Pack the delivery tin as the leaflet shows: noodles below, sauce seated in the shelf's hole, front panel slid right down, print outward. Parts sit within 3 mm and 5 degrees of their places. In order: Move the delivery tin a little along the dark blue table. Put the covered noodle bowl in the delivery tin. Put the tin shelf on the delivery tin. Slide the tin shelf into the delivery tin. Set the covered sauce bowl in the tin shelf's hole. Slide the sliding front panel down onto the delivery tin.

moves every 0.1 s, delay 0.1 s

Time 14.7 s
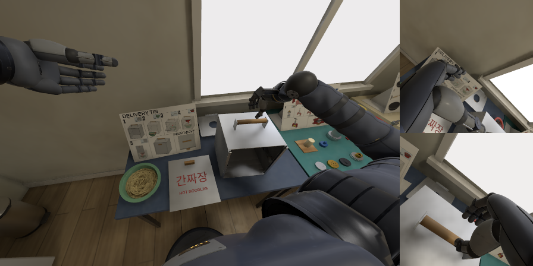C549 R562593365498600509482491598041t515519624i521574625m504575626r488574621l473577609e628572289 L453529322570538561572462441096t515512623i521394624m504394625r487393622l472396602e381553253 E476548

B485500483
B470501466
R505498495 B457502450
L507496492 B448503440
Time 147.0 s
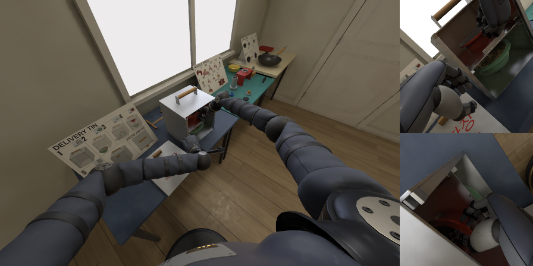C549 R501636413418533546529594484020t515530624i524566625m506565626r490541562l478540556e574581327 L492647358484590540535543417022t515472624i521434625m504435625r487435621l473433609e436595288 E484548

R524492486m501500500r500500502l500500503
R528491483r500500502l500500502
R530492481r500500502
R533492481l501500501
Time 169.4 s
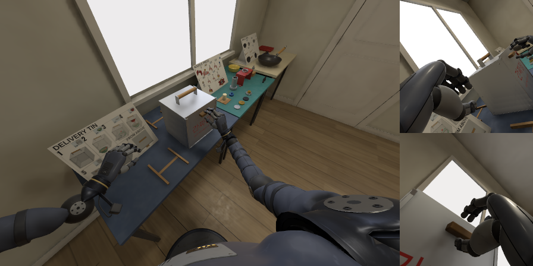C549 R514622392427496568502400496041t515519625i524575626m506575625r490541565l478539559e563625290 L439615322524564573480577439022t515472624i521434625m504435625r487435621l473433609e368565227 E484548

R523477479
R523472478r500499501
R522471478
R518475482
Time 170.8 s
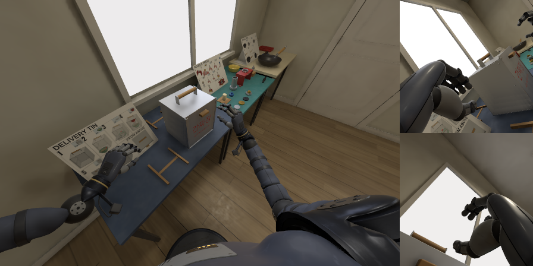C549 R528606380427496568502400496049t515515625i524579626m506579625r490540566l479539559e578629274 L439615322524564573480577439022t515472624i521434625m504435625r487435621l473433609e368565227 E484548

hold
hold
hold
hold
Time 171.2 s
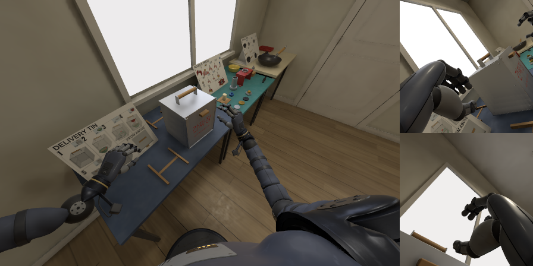C549 R528606380427496568503400496049t515515625i524579626m506579625r490540566l479539559e578629274 L439615322524564573480577439022t515472624i521434625m504435625r487435621l473433609e368565227 E484548

hold
hold
hold
hold
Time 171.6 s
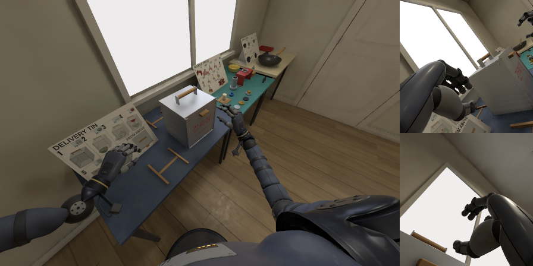C549 R528606380427496568503400496049t515515625i524579626m506579625r490540566l479539559e578629274 L439615322524564573480577439022t515472624i521434625m504435625r487435621l473433609e368565227 E484548

done
